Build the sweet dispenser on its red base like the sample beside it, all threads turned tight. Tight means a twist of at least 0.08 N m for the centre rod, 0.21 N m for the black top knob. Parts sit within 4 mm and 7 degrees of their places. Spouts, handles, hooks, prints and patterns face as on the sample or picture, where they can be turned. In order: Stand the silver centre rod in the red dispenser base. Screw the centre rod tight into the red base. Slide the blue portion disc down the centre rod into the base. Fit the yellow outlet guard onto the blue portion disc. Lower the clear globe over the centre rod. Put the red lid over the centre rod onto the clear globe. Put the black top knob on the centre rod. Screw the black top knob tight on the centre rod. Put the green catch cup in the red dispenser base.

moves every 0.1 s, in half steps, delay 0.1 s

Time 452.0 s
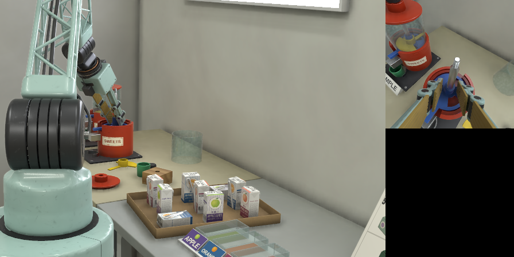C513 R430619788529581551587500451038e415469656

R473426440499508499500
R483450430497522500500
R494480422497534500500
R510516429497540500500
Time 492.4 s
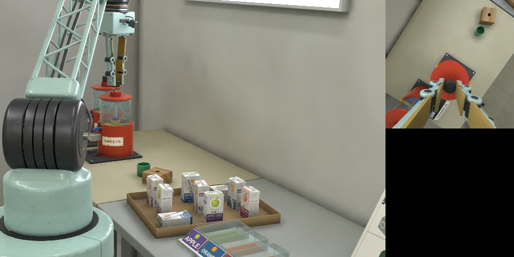C513 R431585790500600500443500418030e430492673

R500510500
R500510500
R500510500
R500510500
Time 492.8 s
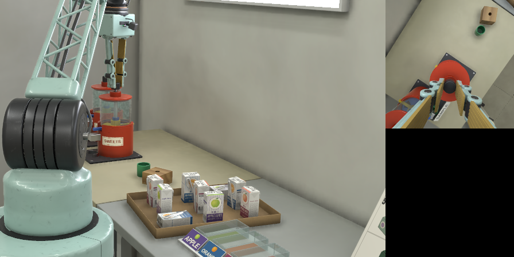C513 R431588790500600500443500418030e430492673

R500508500
R500508500
R500508500
hold
R500500500
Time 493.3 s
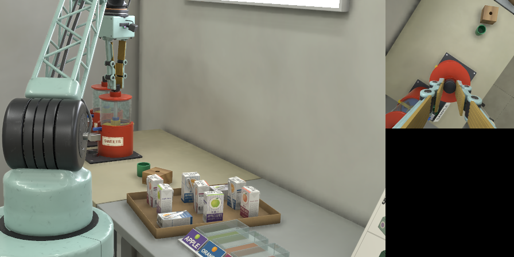C513 R431588790500600500443500418030e430493673

hold
hold
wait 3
R500500500500534500500
R500500500500568500500
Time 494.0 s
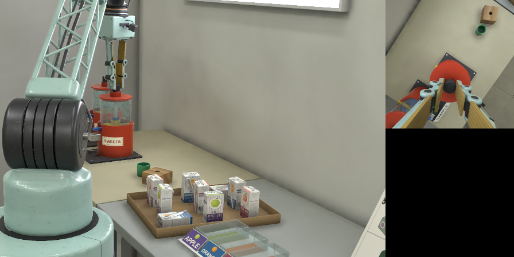C513 R431588790500600500437500423030e430493673

R500500500500584500500
R500500500500584500500
R500500500500584500500
R500500500500586500500
